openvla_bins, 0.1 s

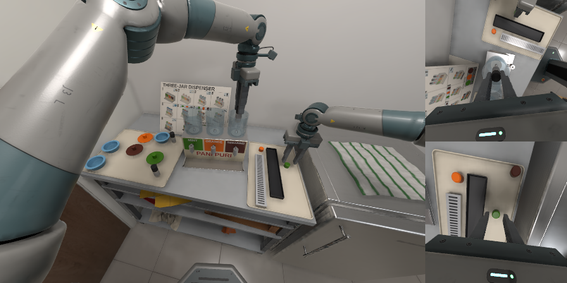R 373 92 688, 0 74 67, 98 13 -15, 41. L 112 -136 590, 0 73 68, 24 66 -71, 25. Base. Head 2 42. Camera 581, 0 -74 -67

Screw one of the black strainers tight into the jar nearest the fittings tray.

128 128 128 128 128 128 81 128 133 133 128 128 128 36 128 128 128 128 128
